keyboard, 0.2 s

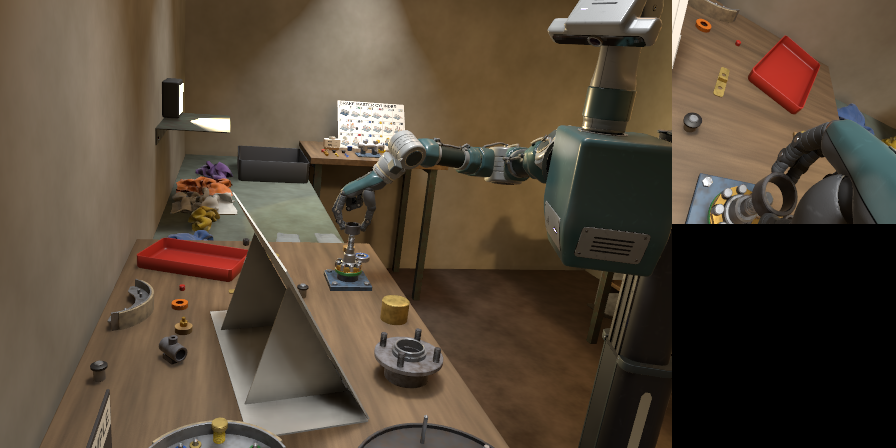R 76 402 1314, -1 100 -2, -99 -1 16, 33, tips 15 24 124, 24 71 125, 7 71 125, -10 43 56, -22 42 51. Base. Camera 555, 2 29 96, 100 -8 0

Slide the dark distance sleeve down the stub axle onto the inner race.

> f17 x15
